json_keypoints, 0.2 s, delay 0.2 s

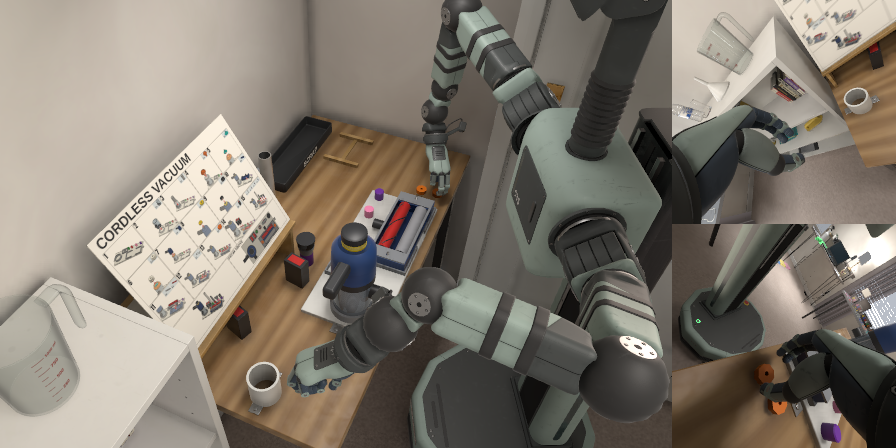R 195 -402 42, 1 1 -100, -8 100 1, 42, tips 13 12 105, 20 66 105, 5 66 106, -8 34 55. L 512 340 303, -1 -1 -100, -100 0 1, 26, tips 13 -20 105, 20 -58 106, 6 -58 105, -9 -34 55. Base. Camera 489 776 1092, -1 -70 -71, -100 1 0
{"right": {"points": [194.8, -402.9, 161.5, 198.0, -432.9, 41.3, 192.8, -371.3, 41.7], "thumb": [12.5, 11.9, 104.6], "index": [20.1, 66.3, 105.1], "middle": [5.0, 66.4, 105.5], "ring": [-8.2, 34.1, 55.3]}, "left": {"points": [512.9, 340.8, 422.8, 489.2, 339.9, 303.0, 534.9, 340.1, 302.7], "thumb": [12.9, -19.8, 104.7], "index": [19.6, -58.0, 105.5], "middle": [5.8, -58.1, 105.3], "ring": [-8.6, -33.5, 55.3]}, "base": [0.0, 0.0, 0.000]}

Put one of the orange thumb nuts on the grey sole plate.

{"right": {"points": [195.3, -403.5, 137.2, 198.2, -431.8, 17.2, 193.4, -375.3, 17.2], "thumb": [12.6, 16.2, 104.5], "index": [20.1, 63.8, 105.1], "middle": [5.0, 64.2, 105.5], "ring": [-8.2, 33.6, 54.7]}, "left": {"points": [512.9, 341.1, 422.8, 489.1, 340.0, 303.0, 535.0, 340.1, 302.7], "thumb": [13.1, -20.2, 104.7], "index": [19.6, -58.1, 105.5], "ring": [-8.6, -33.5, 55.4]}}
